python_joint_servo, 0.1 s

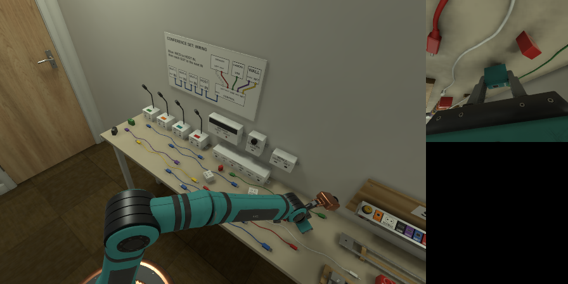R joints 23 12 102 -5 31 7, 808 -334 38, 51 -27 -82, 46 89 0, 44. Base. Camera 180 -367 880, 53 54 -65, 74 -67 5
arm.servo_j([0.409, 0.212, 1.785, -0.083, 0.535, 0.131])
arm.gripper.move(0.044)
base.move(0.000, 0.000, 0.000)

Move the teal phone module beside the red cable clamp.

arm.servo_j([0.408, 0.219, 1.797, -0.087, 0.516, 0.136])
arm.gripper.move(0.034)
